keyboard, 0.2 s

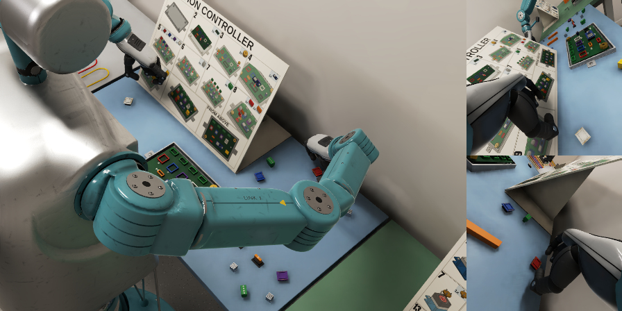R 222 1097 845, 11 99 9, -48 -3 88, 22, tips 17 21 106, 17 73 108, 6 44 74. L -210 1036 1072, 3 100 -1, -95 3 33, 23, tips 17 -20 106, 17 -73 108, 6 -44 74. Base. Camera 1917, 1 78 63, 100 -1 0

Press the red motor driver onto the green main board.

-
